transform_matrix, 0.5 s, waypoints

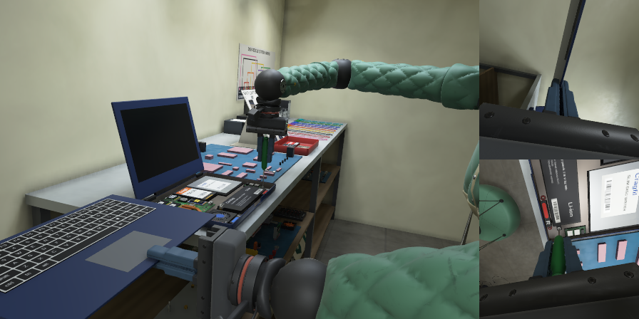R 696 12 106, 0 0 -100, 100 7 0, 17. L 654 613 89, 100 0 0, 0 0 100, 3. Base. Camera 392 999 343, 35 -91 -23, -93 -37 6
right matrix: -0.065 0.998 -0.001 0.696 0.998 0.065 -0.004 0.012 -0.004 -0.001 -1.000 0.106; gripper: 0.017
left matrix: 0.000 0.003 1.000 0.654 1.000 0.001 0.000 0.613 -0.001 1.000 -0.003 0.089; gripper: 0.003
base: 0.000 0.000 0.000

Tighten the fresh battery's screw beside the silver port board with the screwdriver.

right matrix: -0.351 0.936 -0.003 0.696 0.936 0.351 0.000 0.012 0.002 -0.003 -1.000 0.109; gripper: 0.000
left matrix: -0.001 -0.007 1.000 0.654 1.000 0.002 0.001 0.613 -0.002 1.000 0.007 0.089; gripper: 0.000
